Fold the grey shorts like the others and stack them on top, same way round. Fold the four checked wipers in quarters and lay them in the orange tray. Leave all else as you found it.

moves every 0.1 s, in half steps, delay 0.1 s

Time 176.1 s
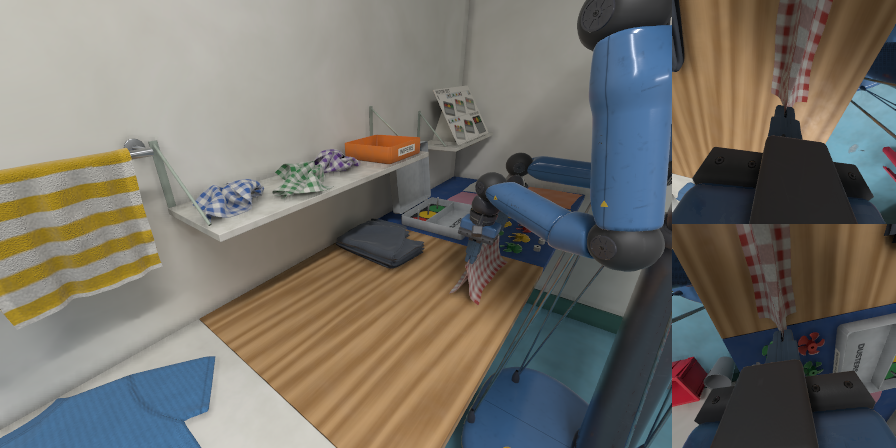C524 R633623498490599509425487565002e709567456 L589623448490599509574513434002e616568367

R511464489503500503500 L511466489503500505500
R510474491501500504500 L510474491
R507484496 L507482494502500501500
R504490499502500501500 L503490497
L502496499
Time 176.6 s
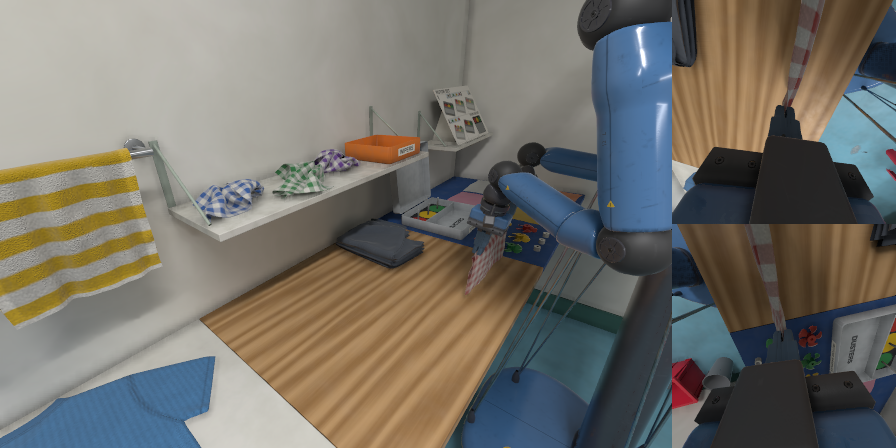C524 R636616495487599511426483565002e715564454 L592615445487598512574517435002e615567361

hold
R499500498
hold
hold
hold
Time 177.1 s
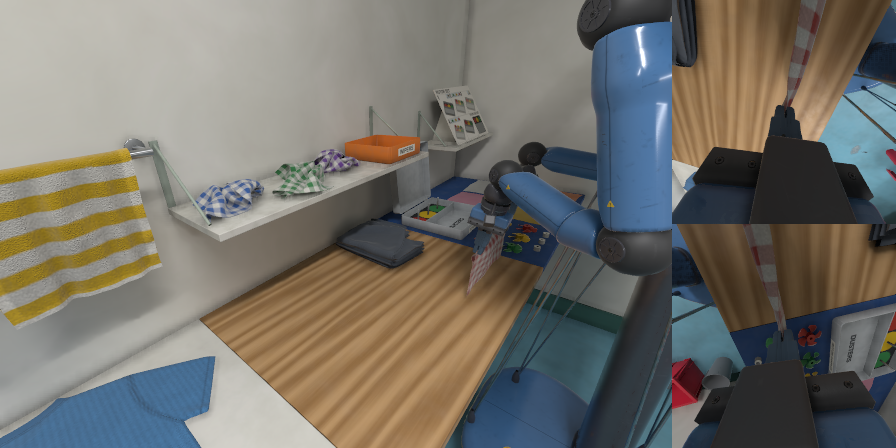C524 R636615495487598512426482565002e716564455 L592615445487598512574517435002e615567361

hold
hold
hold
hold
hold
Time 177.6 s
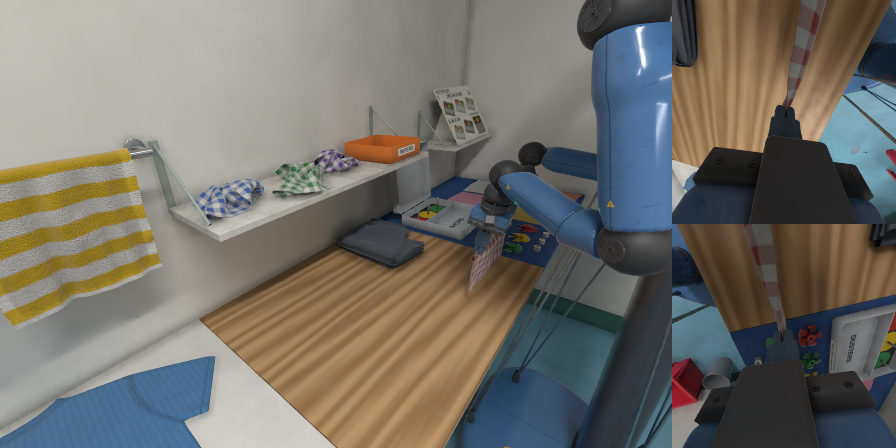C524 R636615495487598512426482565002e716564455 L592615445487598512574517435002e615567361

hold
hold
hold
hold
hold
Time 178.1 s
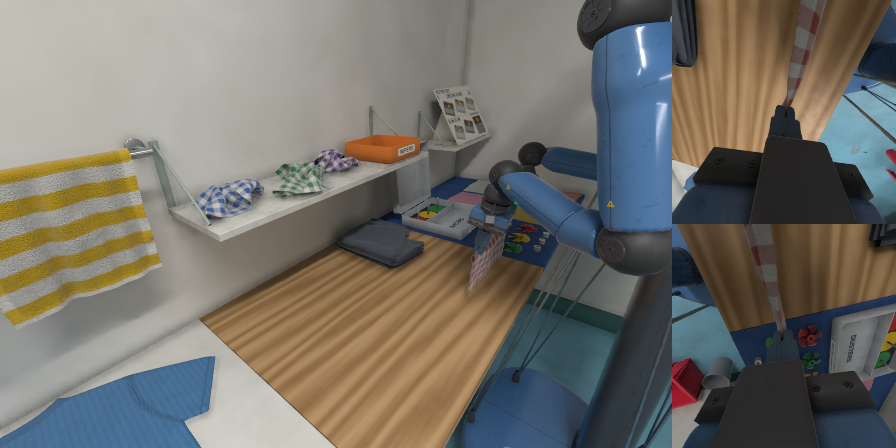C524 R636615495487598512426482565002e716564455 L592615445487598512574517435002e615567361

hold
hold
hold
hold
hold
R499502502 L497502503
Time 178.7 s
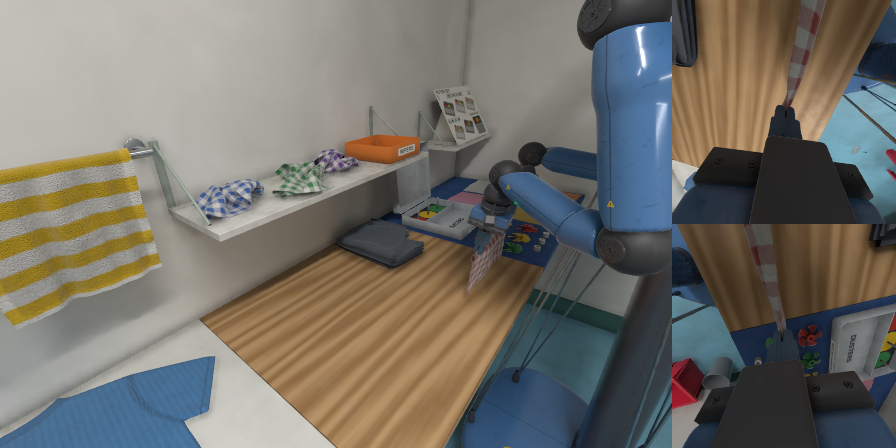C524 R636615495487598512426482565002e716564455 L592615445487598512574517435002e615567361

R493504506499500498500 L493504506
R489508511498500499500 L488508509498500499500
R484514517498500499500 L483514515
R477520521497500497500 L477520521497500497500
R473524524497500495500 L473524524497500495500
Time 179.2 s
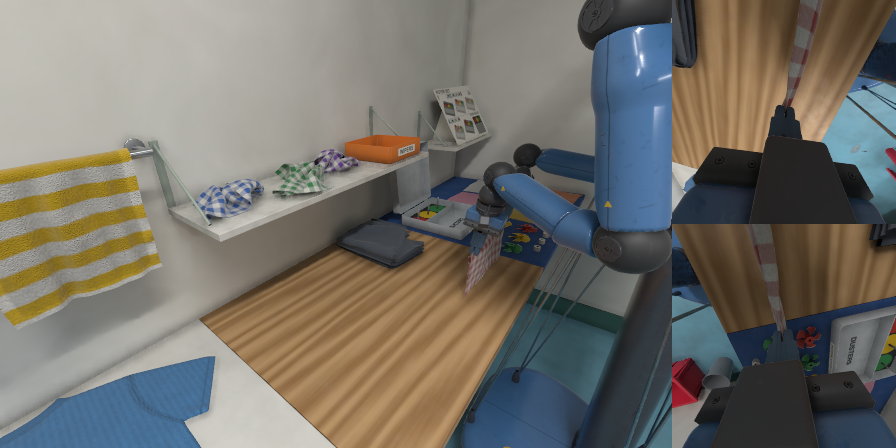C524 R634617497488599511426484565002e712565455 L590617448488599511574516435002e616568364

R473526524494500493500 L473526524495500495500
R473528524494500493500 L473528524494500493500
R473530524494500493500 L475530523494500491500
R475532523494500493500 L475530521494500493500
R477532521494500491500 L477532521492500494500
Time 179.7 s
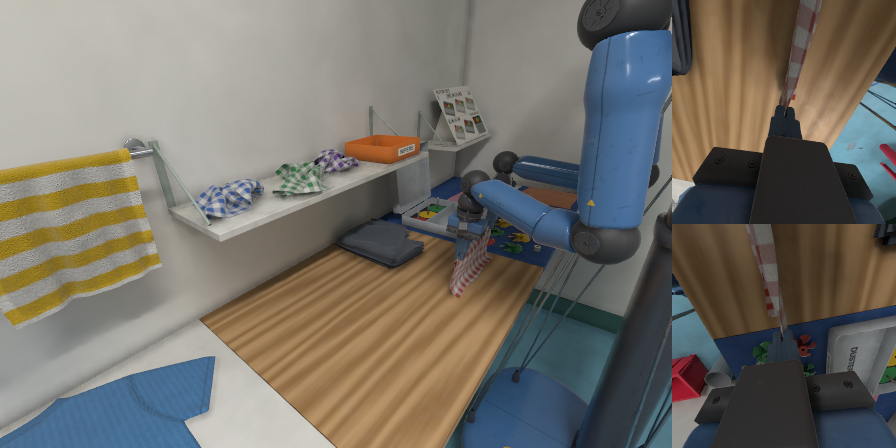C524 R626625504494600505425492566002e699570461 L582625454495600505575508434002e615571377

R477532521492500492500 L477534521492500492500
R477532521491500490500 L477534521491500490500
R479534520491500490500 L479534520491500490500
R478534518491500490500 L479534520491500490500
R478534518491500490500 L478534518491500490500
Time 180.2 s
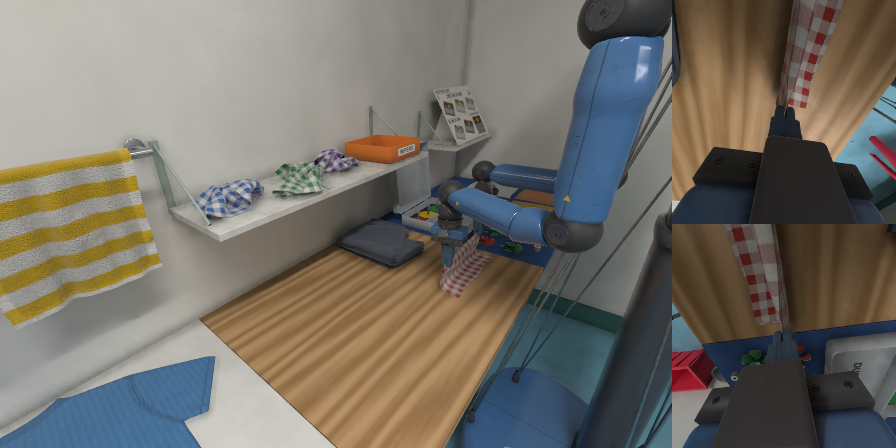C524 R619635510503600497425504566002e685572468 L576635460503600497575496434002e609572390

R479534520491500490500 L478534518491498490500
R477534521494500491500 L479532520492500492500
R477532521494500491500 L477532521494500491500
R477532521492500492500 L475532521494500491500
R475530523494500493500 L475528523494500493500
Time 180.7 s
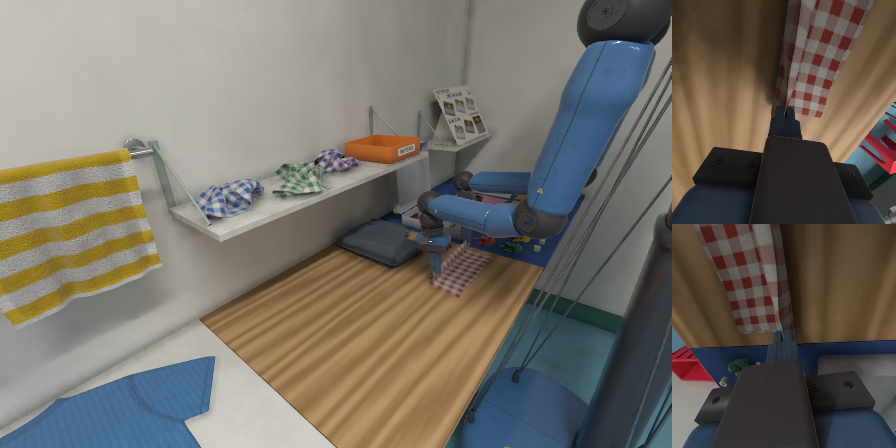C524 R613645515513599489426517565002e671571478 L569645466513599489574483435002e601570404

R475526523494500493500 L475526523494500493500
R478520518495500495500 L478522518495500495500
R483516515497500497500 L483516515497500497500
R490512509499500496500 L490510509497500497500
R493506506 L495506505
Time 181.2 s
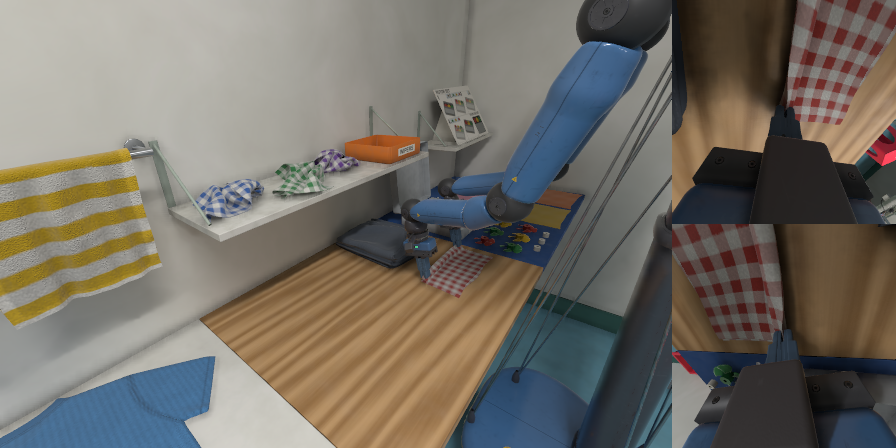C524 R607652521519597484427525564002e657567487 L563652471518597484573475436002e592566418

hold
hold
hold
R500500500498500501520 L499502498500500500520
hold
